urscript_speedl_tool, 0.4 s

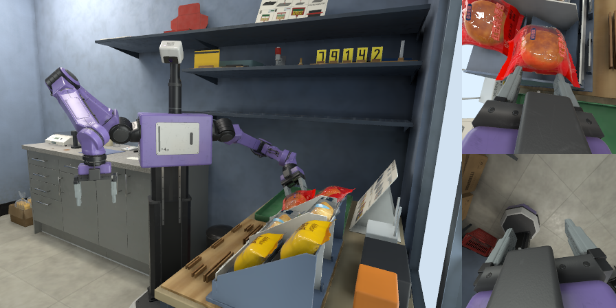R -433 328 902, 0 100 0, -93 0 -37, 94. L 282 358 1111, 6 56 -83, -69 63 37, 62. Base. Camera 1359, 1 17 98, 100 -3 0

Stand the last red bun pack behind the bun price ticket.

speedl(in_tool([0.000, 0.000, 0.000, 0.00, 0.00, 0.00]), a=5) # right
rq_move(0) # right
speedl(in_tool([0.006, -0.002, 0.025, 0.00, 0.00, 0.00]), a=5) # left
rq_move(87) # left
set_base([0.000, 0.000, 0.000])
